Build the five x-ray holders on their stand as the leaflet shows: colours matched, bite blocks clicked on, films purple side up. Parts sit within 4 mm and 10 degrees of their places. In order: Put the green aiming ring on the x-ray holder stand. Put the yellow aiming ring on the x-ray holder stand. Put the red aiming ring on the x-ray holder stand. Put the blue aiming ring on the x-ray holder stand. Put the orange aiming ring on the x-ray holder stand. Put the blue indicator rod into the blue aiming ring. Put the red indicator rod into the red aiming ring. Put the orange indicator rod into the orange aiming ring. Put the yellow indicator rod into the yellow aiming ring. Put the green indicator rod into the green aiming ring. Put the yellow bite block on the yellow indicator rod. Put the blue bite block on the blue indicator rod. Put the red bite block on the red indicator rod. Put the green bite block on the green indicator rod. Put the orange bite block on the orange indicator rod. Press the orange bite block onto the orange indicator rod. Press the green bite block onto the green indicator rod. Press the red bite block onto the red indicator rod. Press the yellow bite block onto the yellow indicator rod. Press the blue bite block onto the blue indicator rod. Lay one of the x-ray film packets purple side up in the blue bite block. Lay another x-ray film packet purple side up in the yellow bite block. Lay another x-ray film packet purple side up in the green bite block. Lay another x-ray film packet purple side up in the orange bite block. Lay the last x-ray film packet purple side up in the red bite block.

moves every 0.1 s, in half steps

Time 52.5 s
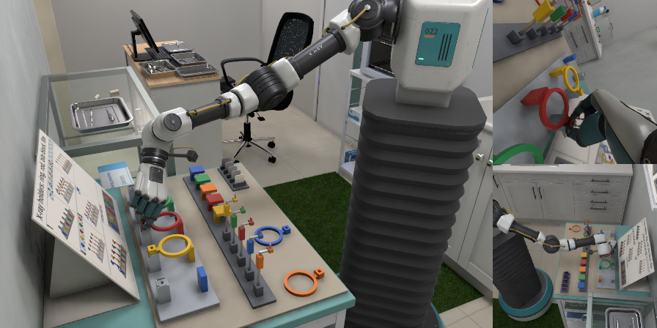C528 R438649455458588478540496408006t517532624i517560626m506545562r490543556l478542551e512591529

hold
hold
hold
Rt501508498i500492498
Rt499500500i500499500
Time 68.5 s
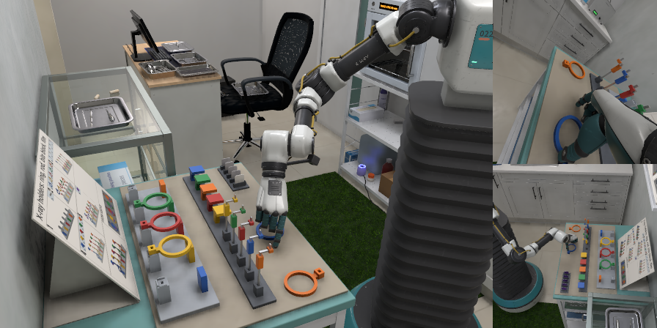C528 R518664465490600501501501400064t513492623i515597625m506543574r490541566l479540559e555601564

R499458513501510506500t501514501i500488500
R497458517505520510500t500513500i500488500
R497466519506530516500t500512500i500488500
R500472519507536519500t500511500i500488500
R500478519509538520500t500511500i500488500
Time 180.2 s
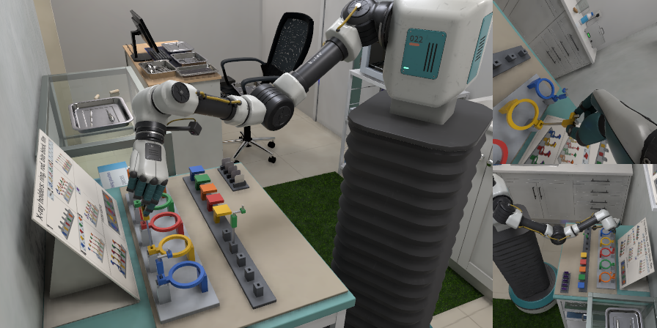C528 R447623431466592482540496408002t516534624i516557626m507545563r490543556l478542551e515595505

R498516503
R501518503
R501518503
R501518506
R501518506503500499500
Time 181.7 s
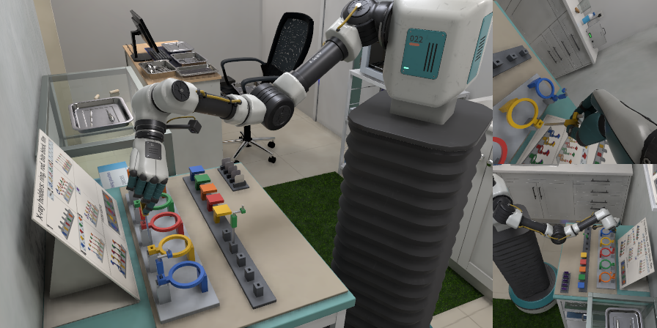C528 R447622431466592482540497408002t515534624i516557626m507545563r490543556l478542551e515594504

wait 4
R500506504498502499500
R500514504496502500500
R501520506496504500500
R501520506496502500500
R500518504
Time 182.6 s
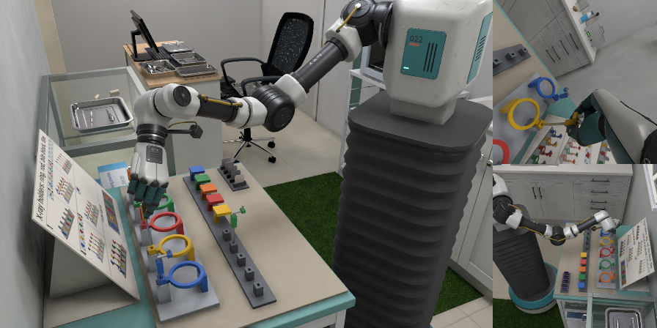C528 R447625431466592481538495408002t515534624i516557626m507545563r490543556l478542551e516597506

R498516503
R500516504
R501516503
hold
hold
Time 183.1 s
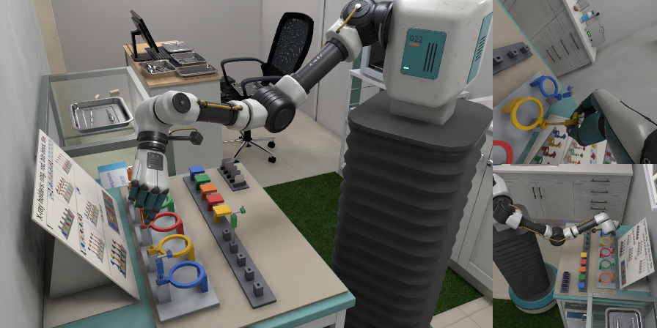C528 R447628431466592480538494408002t515534624i516557626m507545563r490543556l478542551e516597506

hold
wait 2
R500512504
R500526504
R501542503
R501548503
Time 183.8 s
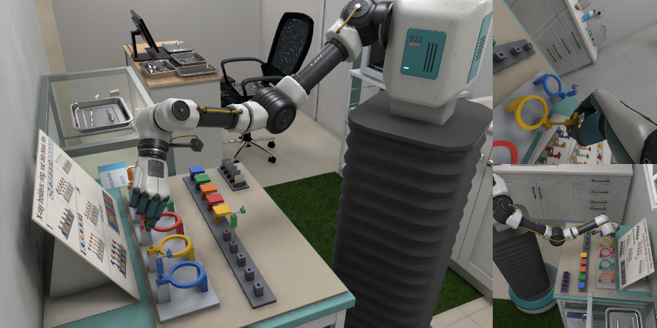C528 R447633431466592480538495408002t515534624i516557626m507545563r490543556l478542551e517598506

R501550503
R501546503
R500538504
R500522504
hold
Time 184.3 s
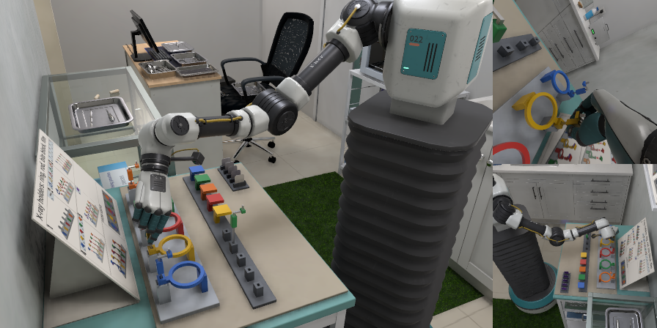C528 R447642432466592480538495408002t515534624i516557626m507545563r490543556l478542551e518599506

hold
hold
hold
R501498503
R501496503
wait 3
Rt501508498i501490497
Rt500503499i500497499
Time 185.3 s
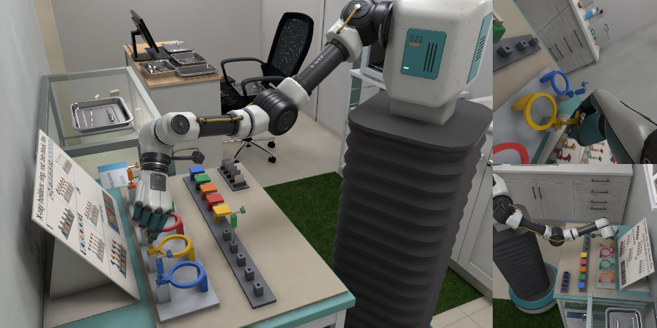C528 R447641431466592480538495408002t515534624i516557626m507545563r490543556l478542551e518599506

Rt500499500i500501500
Rt500497500i500503500
Rt500495500i500505500
Rt500493500i499509500m500500502r500498503l500498504
Rt500497500i499506500m500499507r500497504l500499503
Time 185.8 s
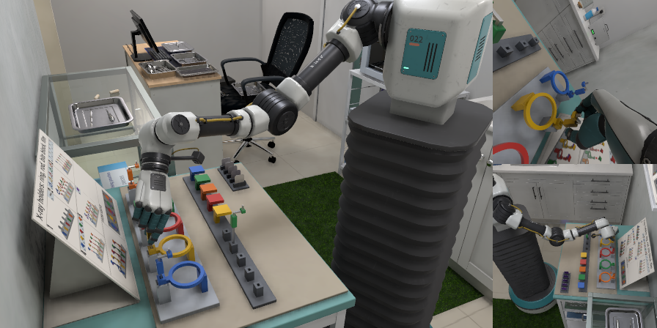C528 R447641431466592480538495408013t515527624i515565626m507545564r490542558l478541553e518599506

Rm500499505r500500505l501498506
Rr500500503l501500503
Rm500499504l500500503
Rr500500502l500500502
Rr500500502
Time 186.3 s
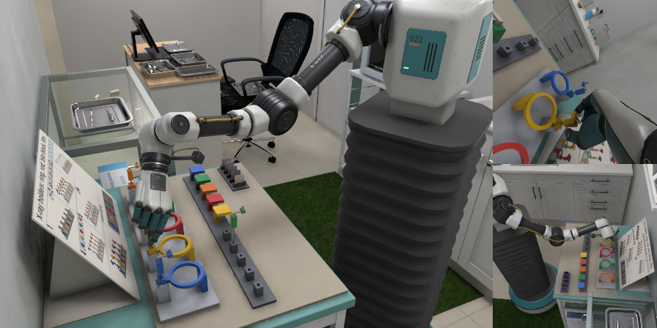C528 R447641431466592480538495408012t515527624i515566626m507542572r490541563l478540558e518599506

Rm500500502r500500502
Rr500500502l501500501
Rm499501502
hold
R501502503r500499501l500499501
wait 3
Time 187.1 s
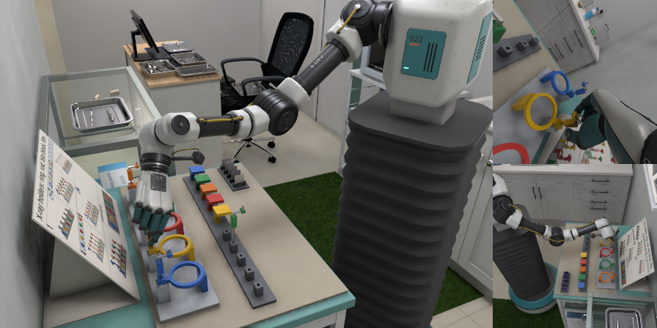C528 R447641431466592480538495408013t515527624i515566626m506543574r490540566l478539560e518599506

R501482503
R501464503
R510440506
R523428512
R553436521
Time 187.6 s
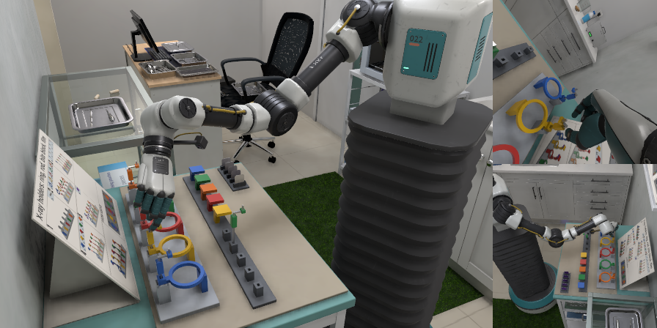C528 R451629432465592480539494408013t515527624i515566626m506543574r490540566l478539560e518600508

R578452530500502500500
R600472537502502501500
R605482540
R609496541
R608506542500500500500
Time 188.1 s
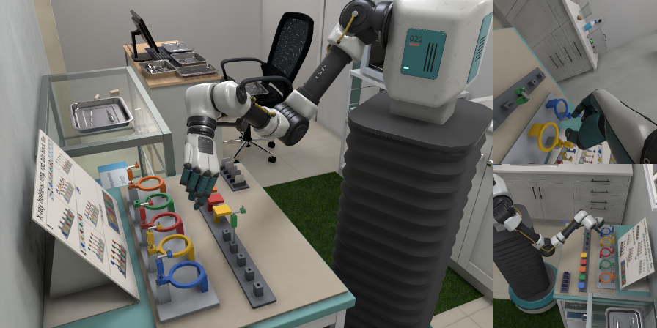C528 R472623440464591481538496407013t515527624i515566626m506543574r490540566l478539560e528614521

R602516541
R591524539
R571524530
R548520521
R525510513502500501500
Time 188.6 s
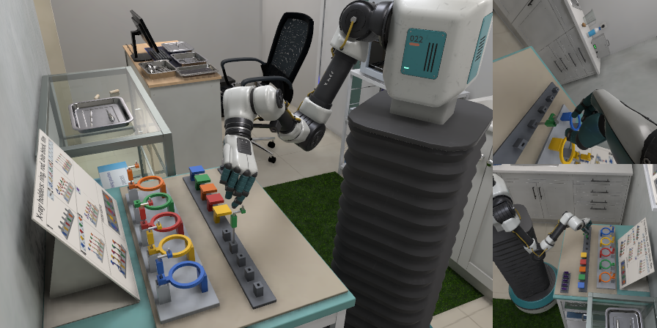C528 R493628447464591481538496407013t515527624i515566626m506543574r490540566l478539560e542624531

hold
hold
R498502503
hold
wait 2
R500516504497500501500
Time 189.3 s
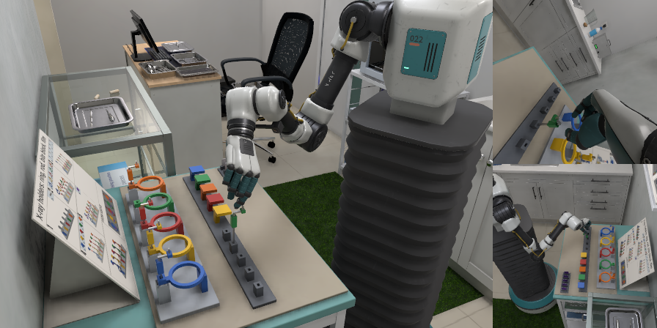C528 R494628448463591482538497407013t515527624i515566626m506543574r490540566l478539560e543624531

R501532506
R500544507499500502500
R500544504
R498542503
R498538503
